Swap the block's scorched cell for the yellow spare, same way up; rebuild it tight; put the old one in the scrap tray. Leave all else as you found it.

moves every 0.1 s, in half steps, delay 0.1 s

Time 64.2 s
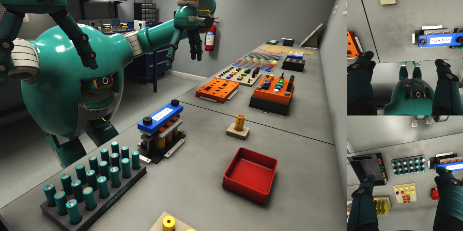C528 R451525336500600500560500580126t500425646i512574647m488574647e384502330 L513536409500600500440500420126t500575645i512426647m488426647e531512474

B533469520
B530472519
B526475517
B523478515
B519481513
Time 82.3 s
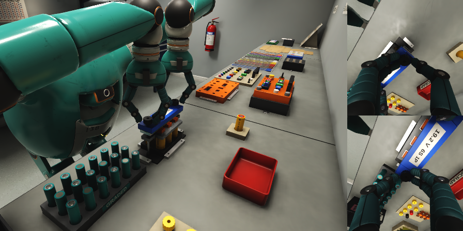C528 R487562364500600500600500500026t500477645i512520646m488521646e446519303 L506563394500600500600500504023t500521645i512481646m488482645e529496464

R502500501500618500500 L500500500500618500500i500497500m500497501
R500500500502618501500 L500500500500618500500t500502501m500497501
R500500500502620501500e490476505 L500500500500620500500
R500498500500618500500 L500500500500620500500e510520498
R500498500500618500500 L499500502501618498500
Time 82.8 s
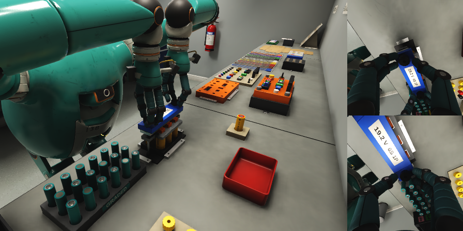C528 R488562364500600500543500410030t500476645i512523647m488523646e444512303 L506563393500600500548500412029t500524645i512477646m488478646e533504463

R500500500500618500500 L497500500500616500500
R500500500500614500500 L498500499500614500500e507514498
R500500500500614500500 L500500500500616500500
R500500500500618500500 L499500502500618500500e505514497
R501500498502620501500 L500502500500620500500
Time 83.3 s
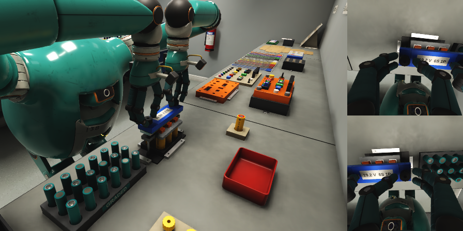C528 R488562364500600500440500420030t500476645i512523647m488523646e441506305 L506563394500600500443500417030t500524646i512477646m488477646e535509461

R501500498502618501500 L500500500498620499500
R503500500500618500500e490472512 L500500500500620500500e509522492
R500500500499618502500 L500500500501618498500
R497500500502620501500 L499500502500620500500e507520495
R500500500500620500500 L499502502500620500500
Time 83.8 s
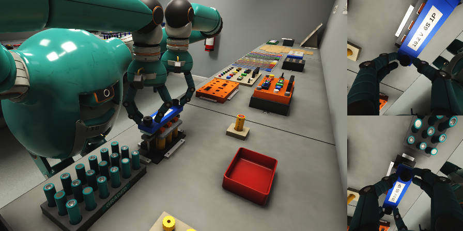C528 R488562364500600500402500519030t500476645i512523647m488523646e439499307 L506563394500600500401500515030t500524646i512477646m488477646e537515460

R500500500500620500500e489470517 L500502500500618500500
R500500500502618501500 L501500498500618500500
R500500500502618501500 L502500501500618500500e504518493
R500500500500616500500 L500500500500616500500
R500500500500596500500e491474516 L500500500498596499500
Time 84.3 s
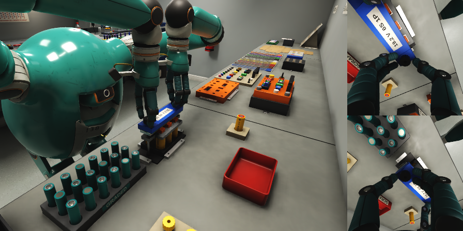C528 R488562364500600500474500597030t500476645i512523647m488523646e436492311 L506563394500600500470500595030t500524646i512477646m488477646e539521458

R500500500500568500500 L500502500498568499500
R500500500500536500500 L502500501501538498500
hold
R498500499500502500500
L498500499
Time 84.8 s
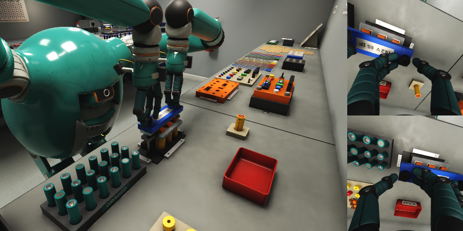C528 R488562364500600500528500596030t500476645i512523647m488523646e434488314 L506563394500600500524500597030t500524646i512477646m488477646e540525457

hold
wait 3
L500502500
hold
hold
hold
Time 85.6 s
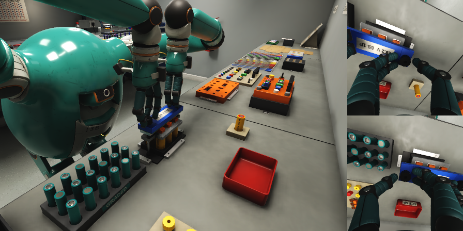C528 R487562364500600500528500596030t500476645i512523647m488523646e434488313 L506563394500600500524500597030t500524646i512477646m488477646e540525457

Rt500504500i500495500m500495500 Lt500495500i500504500m500505500
R500500500500498500500
Rt500504500i500495500 L500500500500498500500t500495500i500504500
R500500500500496500500t500504500i500495500m500495500 L500500500500496500500t500495500i500504500m500505500
R500500500500492500500t500504500i500495500m500495500 L500500500500492500500t500499500i500504500m500504500
R500500500500484500500t500504500 L500500500499482502500i500504500
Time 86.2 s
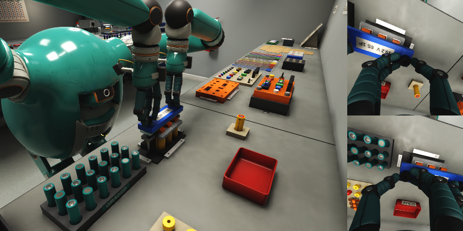C528 R487562364500600500526500597019t500481645i512517647m488517647e434488313 L506563394500600500522500598020t500519646i512482646m488483646e540525457

R500500500500462500500t500507498i500495498m500495498e508518488 L500500500499462502500t500492497i500504499m500504499
R502500501500438500500t500516493i500488495m500488495e514532480 L500500500500440500500t500482493i500510496m500510496
R502500501500412500500t500521490i500485493m500485493 L500500500500412500500t500475488i500515493m500516492
R500500500500392500500t500518491i500487494m500487494 L498500499500390500500t500478490e494472508
R502500501500382500500t500521490i500485494m500484494 L498498499500382500500t500478490m500516494
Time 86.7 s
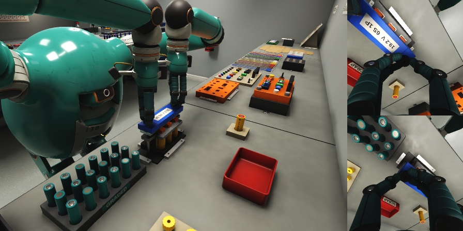C528 R488563364500600500470500595014t500483645i512514646m488514646e436494310 L506564394500600500466500594013t500516645i512486645m488486645e539522458

R502498501500382500500t500518492i500487495m500487495 L500498497500382500500i500514495m500516494
R499498502500382500500t500516493i500488496m500488496 L501498498499380502500t500478489i500515494
R499500502500380497500t500519492i500486495m500486495e508522491 L501498498499380502500t500478490e491474511
R499500502500380497500t500515494i500489496m500489496 L500498500500380500500
R499498502500382500500t500517493i500487495m500487495 L500498500500382500500t500479491i500514495
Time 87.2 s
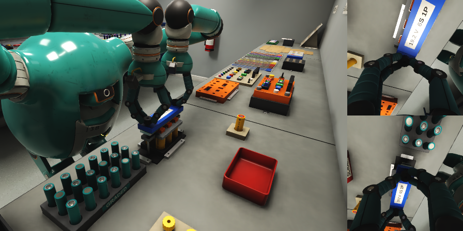C528 R488562364500600500401500515014t500483645i512514646m488514646e439502306 L506563394500600500401500510013t500516645i512486645m488486646e538516460

R500500500500380500500t500516494i500489496m500489496 L500498500500382500500t500480491m500515494e491474508
R500500500500380500500t500514494i500491496m500490496e510522495 L502498501500380500500t500481491i500513495
R500500500498384499500t500514494i500490496 L502498501500382500500t500482492m500514494
R500500500498386499500t500517493i500489496m500488496e507512498 L502500501500386500500t500483493i500512496m500513495
R500500500500384500500t500513495i500492497m500492497 L500500500500384500500i500511496
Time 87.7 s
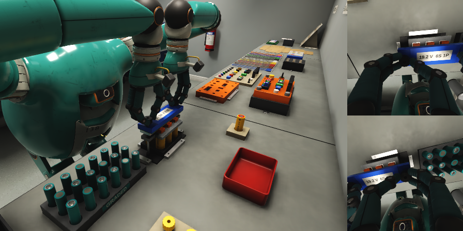C528 R488562364500600500442500418014t500483645i512513646m488514646e442508304 L506563393500600500446500416013t500516645i512486646m488486646e535509461

R498500499500382500500t500514494i500491497m500490496e505518494 L500498500500382500500t500484493
R498500499501382498500t500513495m500491497 L502500501499382502500m500512495
R498500499501382498500i500492497 L502500501499382502500t500485493i500510496e486474507
R498500499500382500500t500512495m500492497 L502500501500380500500
R498500499498382499500t500514495i500491497m500491497e508522497 L502498501500382500500t500485494m500511496
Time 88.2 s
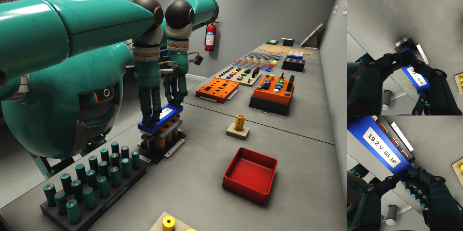C528 R488562364500600500547500412014t500483645i512514646m488514646e444514303 L506563393500600500551500414014t500517645i512486646m488486646e532503463

R498500499498380499500t500513495i500492497m500492497 L502498501500380500500
R498500499500380500500i500491497m500491497 L500500500500380500500e485474505
R500500500500382500500t500515494i500490496m500490496e508520499 L500500500500382500500
R501500498500380500500t500513495i500491497m500491497 L500498500500382500500
R501500498500380500500t500511495i500492497m500492497 L500498500500380500500
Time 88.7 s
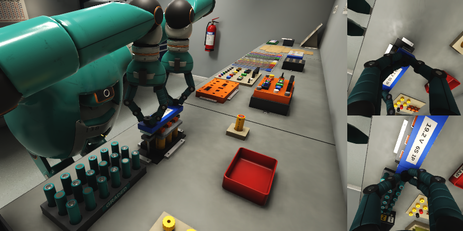C528 R487562364500600500600500504014t500483645i512514646m488514646e447520302 L506563394500600500600500509014t500516645i512486646m488486646e529496464

R500500500500386500500t500512495 L500500500497386500500e483474504
R500500500500424500500t500511495 L500500500498424499500
R500500500500472500500 L500500500500472500500
hold
R500500500t500512495m500491497
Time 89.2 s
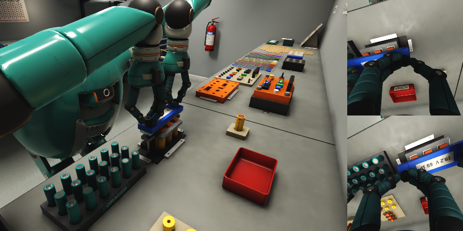C528 R487562364500600500576500566014t500483645i512514646m488515646e449525303 L506563394500600500573500569014t500516645i512486646m488486646e525491464

Rt500510496i500493497m500493497 Lt500488495i500508497m500509496
Rt500504499i500497499m500497499 Lt500495499i500503499m500504499
R500500500500504500500t500499500i500501500m500501500 L500498500500504500500t500501500i500499500m500499500
R500500500500514500500t500498500i500502500m500502500 L500498500500514500500t500502500i500498500m500498500
R500500500500530500500t500497500i500503500m500503500 L500500500500528500500t500503500i500497500m500497500
R500500500500564500500t500496500i500504500m500504500 L500500500500564500500t500504500i500496500m500496500
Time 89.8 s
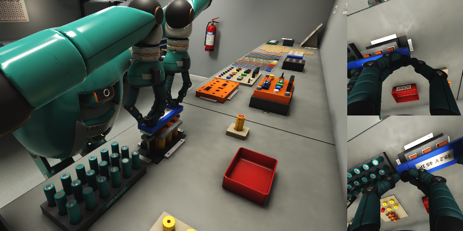C528 R487562364500600500580500560018t500481645i512516646m488517646e449525303 L506563394500600500578500563018t500519646i512483646m488484646e526492464

R500500500500598500500t500494500i500507500m500506500e492478501 L500500500500598500500t500506499i500494500m500494500
R500500500500614500500t500497500 L500500500501614498500t500504499
R500498500502618501500e489470501 L500500500501618498500t500502500m500496500e512520495
R502498501502620501500 L498500499500620500500
R500498500500620500500 L498500499500620500500
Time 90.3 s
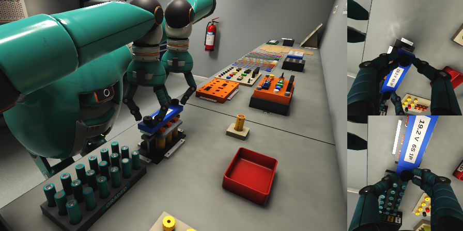C528 R487562364500600500595500469030t500476645i512523646m488523646e447520302 L506563394500600500596500473030t500524645i512477646m488478646e529497464

R499500502500618500500e489474504 L500500500500618500500e511522493
R502500501500618500500 L498500499500618500500
R500500500500620500500e489474504 L498498499501620498500
R500500500502618501500 L500500500501620498500
R500500500502618501500e488472505 L500500500500620500500e511522496
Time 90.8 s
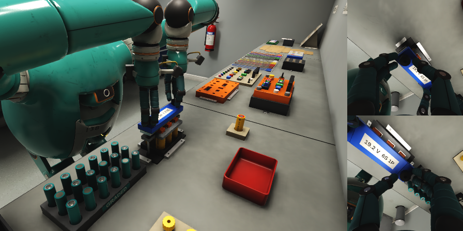C528 R487562364500600500514500401030t500476645i512523646m488523646e444513303 L506563394500600500518500402030t500524646i512477646m488477646e533504463

R503500500500618500500 L500500500500618500500
R500498500500620500500 L500500500500618500500
R500500500502618501500e489474507 L499502502500618500500e508524494
R501500498500618500500 L497500500500620500500
R501500498499620502500 L499500502500620500500e506520492
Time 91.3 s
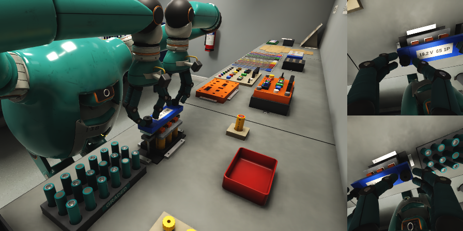C528 R488562364500600500417500444030t500476645i512523646m488523646e441506305 L506563394500600500419500441030t500524646i512477646m488477646e536510461

R500500500502620501500 L500500500500618500500
R500500500500618500500e488472511 L500500500498618499500
R498500499500618500500 L500502500500620500500
R500500500500618500500 L500500500501618498500e506520492
R500500500502620501500 L500500500501618498500
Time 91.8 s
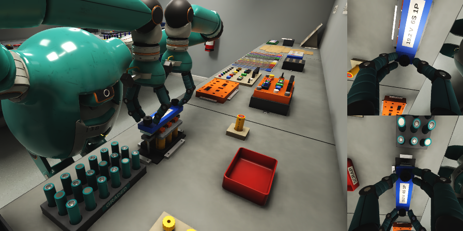C528 R488562364501600500414500550030t500476645i512523646m488523646e438499307 L506563394500600500412500547030t500524646i512477646m488477646e538517460

R500500500502620501500e490472515 L500500500500620500500e504520495
R500500500502618501500 L502502501500620500500
R499500502500614500500 L502500501500616500500
R500500500499596502500e491474516 L500502500500596500500
R498500499500568503500 L501500498500568500500
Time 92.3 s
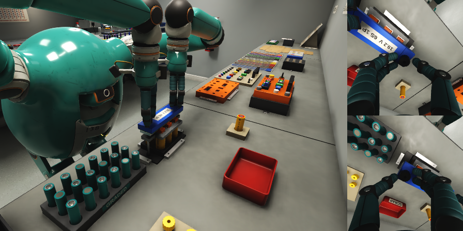C528 R488562364500600500504500600030t500476645i512523646m488523646e435492311 L506563394500600500500500600030t500524646i512477646m488477646e540523457

R500500500500536500500 L500500500500536500500
R500500500500514500500 L500500500500514500500
hold
hold
R500502500500498500500t500503500i500497500m500497500 L500500500500498500500t500496500i500502500m500503500
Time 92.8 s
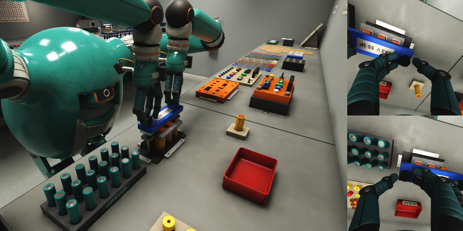C528 R488562364500600500529500596030t500476645i512523646m488523646e435489313 L506563394500600500524500597030t500524646i512477646m488477646e540526457

Rt500504500i500495500m500495500 Lt500495500i500504500m500504500
R500500500500498500500t500504500 L500500500500496500500t500495500m500504500
R500500500500496500500t500504500i500495500m500495500 Lt500495500i500504500m500504500
R500500500500490500500t500504500i500495500m500495500 L500500500500492500500t500496500i500504500m500504500
R500500500500482500500t500502500i500499500m500499500 L500500500500482500500t500499500i500504501m500504501e497490503
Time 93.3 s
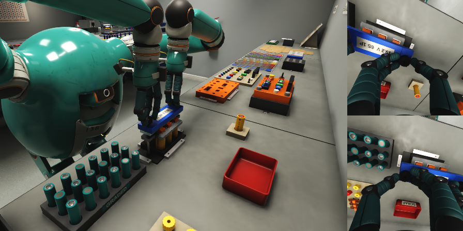C528 R488562364500600500526500597020t500481645i512518646m488518646e435489313 L506563394500600500522500598020t500519646i512481646m488481646e540526457

R500500500501462498500t500508497i500495498m500495498 L498500499500462500500i500504500m500504500
R500498500501440498500t500518492i500488495m500488495 L498500499500440500500t500492497i500503499m500504499
R501500498498412499500t500524487i500483492m500483492 L500500500500412500500t500483493i500508496m500509496
R502498501498392499500t500525487i500483492m500482491e512520489 L500500500500390500500t500480491i500510495m500511495e494474510
R503498503500384500500m500481492 L498500499500384500500t500481492i500510496m500511495
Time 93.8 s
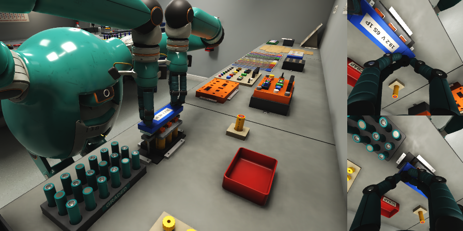C528 R487562363500600500470500595013t500484644i512513645m488515645e436493310 L506563394500600500466500594015t500517645i512485646m488485646e539523458

R502498501500380500500t500526486i500481492m500479491 L500498497500380500500t500480492i500512496m500513495
R502498501501380498500t500527486e509524489 L500498497499380502500t500480491i500513495m500515494e492474509
R500498503501380498500m500478490 L501498498499380502500
R500498503498380499500 L500498500500380500500t500481491i500512495
R500498500498382499500t500526486i500482492 L500498500500380500500t500484493i500510496m500512495e490474505
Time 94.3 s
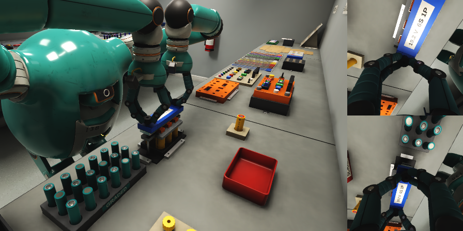C528 R488562364500600501401500515012t500485644i512513645m488515645e439500307 L506563394500600500401500511013t500515645i512486645m488484646e538516460

R500498500500380500500t500525487m500479491 L502498501500380500500t500488496i500507498m500509497
R498498499498380499500e508520494 L502498501500382500500t500487495m500510497
R498498499500382497500 L502500501500380500500t500485494i500509497m500511496
R498498499500382500500t500524488i500484493m500480491 L502500501500380500500t500484493e489474507
R498498499500380500500 L500500503500382500500
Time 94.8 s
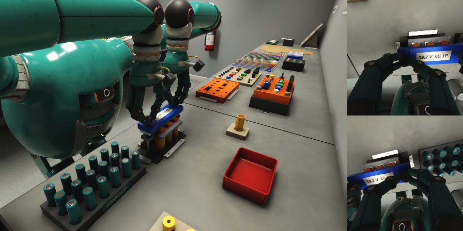C528 R488562364500600500443500418012t500484644i512513645m488514645e442507305 L506563393500600500447500415014t500516646i512486646m488485646e536510461

R497498497498380499500t500524488m500481492e508524494 L500500503500380500500t500485494i500508497m500510496
R497498497498382499500t500523488 L500500503500380500500
R497498497500382500500i500485493m500482492e507522495 L502498501500382500500e488474505
R497498497500380500500 L502500501502380501500t500486495i500507498m500509497
R498498499500380500500 L500500503500380500500t500487495
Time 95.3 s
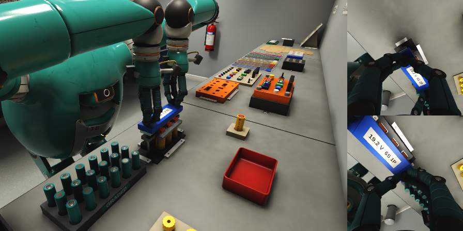C528 R488562364500600500549500413013t500484644i512513645m488514645e445514303 L506563393500600500553500415014t500516646i512486646m488484646e533503463

R498498499500380500500e508522497 L500498503500380500500e485474505
R500498497500380500500 L499500502499380502500t500490496i500505498m500508497
R500498497500382500500 L500500500499382502500t500489496i500506498
R500500497500380500500e508522499 L500500500500380500500t500491496i500505498m500507497e482472503
R501500498501380498500 L500500500500380500500t500492497i500504499m500506498
